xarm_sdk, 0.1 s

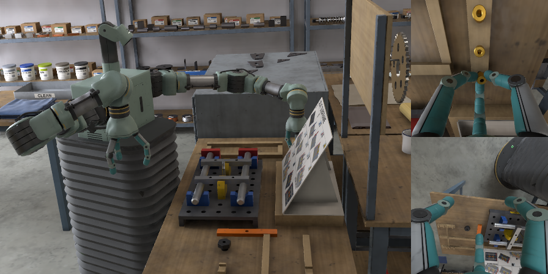R 330 -358 269, 0 0 -100, 4 100 0, 103, tips 0 -60 147, 52 30 146, -51 29 147. L 601 427 40, -1 0 -100, 65 76 0, 12, tips 0 18 145, 10 -6 145, -11 -5 146. Base. Camera 1242 -1465 867, -46 81 -35, 88 47 -7
right.set_servo_cartesian([330.5, -357.5, 269.0, 179.9, 0.0, 177.6])
right.set_gripper_position(615)
right.move_thumb(0.0, -59.7, 146.7)
right.move_index(51.7, 29.5, 146.4)
right.move_middle(-51.3, 29.4, 146.5)
left.set_servo_cartesian([601.1, 426.6, 39.8, -179.9, -0.5, 139.8])
left.set_gripper_position(70)
left.move_thumb(0.0, 18.2, 145.5)
left.move_index(9.9, -5.9, 145.5)
left.move_middle(-10.6, -5.4, 145.7)
base.move(0.0, 0.0, 0.0)

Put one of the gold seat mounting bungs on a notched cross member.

right.set_servo_cartesian([330.3, -357.7, 269.1, 179.9, 0.0, 177.6])
right.set_gripper_position(619)
right.move_thumb(0.0, -60.0, 146.7)
right.move_index(51.8, 29.6, 146.3)
right.move_middle(-51.6, 29.6, 146.5)
left.set_servo_cartesian([590.0, 406.2, 79.2, -179.9, -0.5, 139.8])
left.set_gripper_position(0)
left.move_thumb(0.0, 12.9, 143.4)
left.move_index(0.2, -0.2, 140.6)
left.move_middle(-1.2, -0.2, 140.4)
base.move(0.0, 0.1, 0.0)
